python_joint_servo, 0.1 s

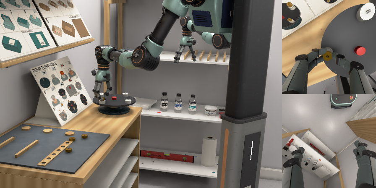R joints 36 3 74 3 -110 -91, 591 -260 228, 0 0 -100, 0 100 0, 126, tips 0 -75 146, 12 74 147, -12 74 147. L joints 13 20 80 19 -91 98, 492 378 91, 3 1 -100, 20 -98 0, 14, tips 0 15 145, 12 -14 146, -12 -18 145. Torso joints 936. Base. Camera -1156 1300 595, 79 -56 -25, -57 -82 3
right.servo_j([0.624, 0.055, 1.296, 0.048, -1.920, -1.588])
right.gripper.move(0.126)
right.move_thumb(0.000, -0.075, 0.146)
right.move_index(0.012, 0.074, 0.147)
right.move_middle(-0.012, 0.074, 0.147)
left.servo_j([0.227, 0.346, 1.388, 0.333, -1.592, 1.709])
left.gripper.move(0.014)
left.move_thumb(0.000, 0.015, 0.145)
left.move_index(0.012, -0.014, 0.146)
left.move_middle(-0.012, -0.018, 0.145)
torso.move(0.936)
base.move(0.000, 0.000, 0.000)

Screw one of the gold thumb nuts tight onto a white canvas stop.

right.servo_j([0.627, 0.055, 1.291, 0.047, -1.917, -1.588])
left.servo_j([0.072, 0.300, 1.602, 0.298, -1.648, 1.781])
left.gripper.move(0.000)
left.move_thumb(0.000, -0.008, 0.133)
left.move_index(0.012, 0.005, 0.137)
left.move_middle(-0.012, -0.001, 0.138)
